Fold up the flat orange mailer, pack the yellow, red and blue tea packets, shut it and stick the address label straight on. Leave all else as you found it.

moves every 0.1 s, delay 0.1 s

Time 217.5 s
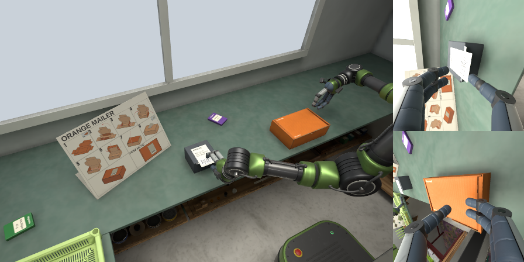C543 R658685501447581475572559536026t500478645i512521646m488521646e723632440 L517691408462550578522586455036t500527646i512474647m488474647e619640355

L499521510
L498515510
L497508510
L496502510
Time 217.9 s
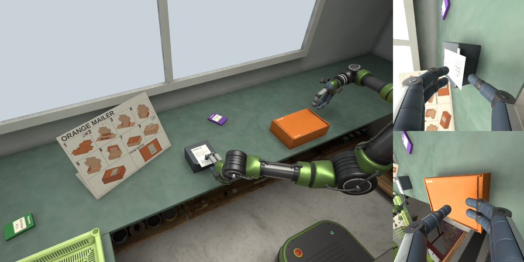C543 R658685501447581475572559536026t500478645i512521646m488521646e723632440 L516697411462550578522586455036t500527646i512474647m488474647e617640356

L496499511
L495498512
L495497512t500496500i500505500m500504500
L496496508t500495500m500505500
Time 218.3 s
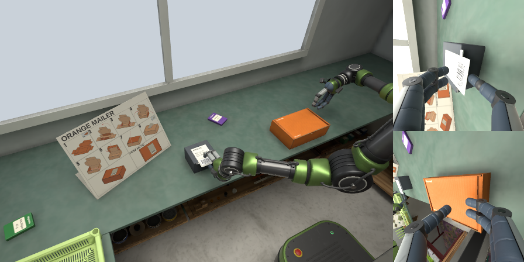C543 R658685501447581475572559536026t500478645i512521646m488521646e723632440 L514697416462550578522586455035t500526646i512475647m488474647e614639358

L499494504t500495500i500506500m500505500
L501493501t500495500i500506500m500505500
L501492499t500495500i500506500m500505500
L501492499t500495500i500506500m500505500
